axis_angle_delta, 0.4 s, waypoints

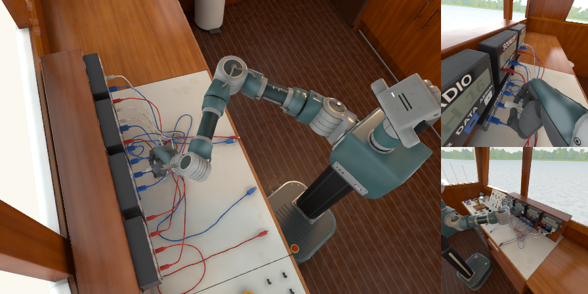R 582 -422 999, 48 -17 -86, -33 -94 1, 2, tips 18 34 106, 18 57 108, 7 45 62, -10 43 56, -22 42 51. Base. Camera 740 -7 1985, -35 -30 -89, -77 64 8

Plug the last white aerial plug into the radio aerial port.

position: 1.7 -0.9 -0.5; rotation: -0.75 0.01 0.66 0.4; gripper: 0.0; thumb: 0.1 0.6 -0.3; index: 0.2 -0.7 -0.4; middle: 0.0 0.0 0.0; ring: 0.0 0.0 0.0; little: 0.0 0.0 0.0
base: 0.0 0.0 0.0
